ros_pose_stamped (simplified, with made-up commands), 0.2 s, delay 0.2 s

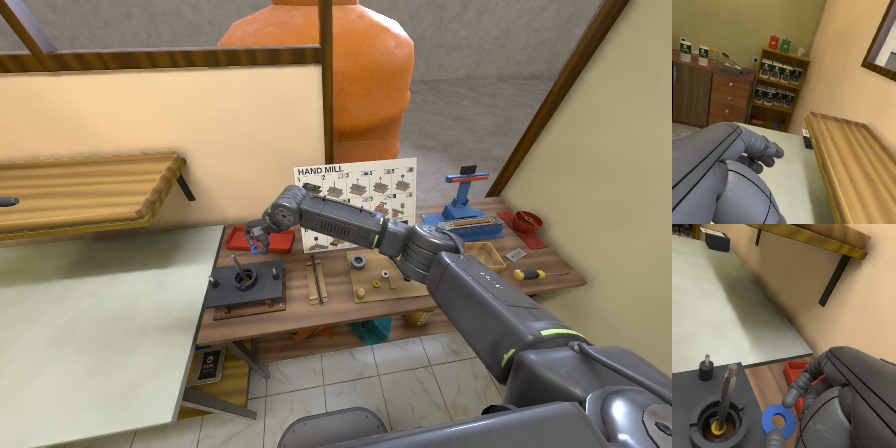R 532 146 188, -23 25 -94, 76 65 -1, 12, tips 14 21 91, 14 54 92, 5 37 56, -8 34 51, -18 34 46. L 398 422 481, 79 25 -56, 30 -95 0, 81, tips 13 10 103, 18 -89 104, 3 -89 105, -11 -90 102, -24 -88 86. Base. Head -9 46. Camera 133 -10 668, 69 -11 -72, -15 -99 0
right_pose: {position: {x: 0.5319, y: 0.1464, z: 0.1884}, orientation: {x: -0.412, y: -0.895, z: -0.070, w: 0.158}}
right_gripper: {position: 0.0122}
right_thumb: {thumb_x: 0.0140, thumb_y: 0.0206, thumb_z: 0.0913}
right_index: {index_x: 0.0145, index_y: 0.0542, index_z: 0.0922}
right_middle: {middle_x: 0.0054, middle_y: 0.0367, middle_z: 0.0561}
right_ring: {ring_x: -0.0081, ring_y: 0.0344, ring_z: 0.0507}
right_little: {little_x: -0.0177, little_y: 0.0335, little_z: 0.0455}
left_pose: {position: {x: 0.3984, y: 0.4216, z: 0.4811}, orientation: {x: -0.873, y: -0.135, z: -0.464, w: 0.071}}
left_gripper: {position: 0.0806}
left_thumb: {thumb_x: 0.0126, thumb_y: 0.0103, thumb_z: 0.1033}
left_index: {index_x: 0.0178, index_y: -0.0890, index_z: 0.1043}
left_middle: {middle_x: 0.0033, middle_y: -0.0895, middle_z: 0.1053}
left_ring: {ring_x: -0.0106, ring_y: -0.0901, ring_z: 0.1021}
left_little: {little_x: -0.0236, little_y: -0.0879, little_z: 0.0857}
base: {forward: 0.0000, left: 0.0000, turn_left: 0.000}
head: {pan: -0.150, tilt: 0.799}

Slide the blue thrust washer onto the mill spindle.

right_pose: {position: {x: 0.5260, y: 0.1839, z: 0.2049}, orientation: {x: -0.394, y: -0.903, z: -0.068, w: 0.157}}
right_gripper: {position: 0.0089}
right_thumb: {thumb_x: 0.0130, thumb_y: 0.0224, thumb_z: 0.0901}
right_index: {index_x: 0.0149, index_y: 0.0498, index_z: 0.0905}
right_middle: {middle_x: 0.0054, middle_y: 0.0372, middle_z: 0.0557}
right_ring: {ring_x: -0.0082, ring_y: 0.0344, ring_z: 0.0508}
right_little: {little_x: -0.0183, little_y: 0.0343, little_z: 0.0449}
left_pose: {position: {x: 0.3984, y: 0.4215, z: 0.4811}, orientation: {x: -0.872, y: -0.135, z: -0.465, w: 0.071}}
base: {forward: 0.0000, left: -0.0002, turn_left: 0.000}
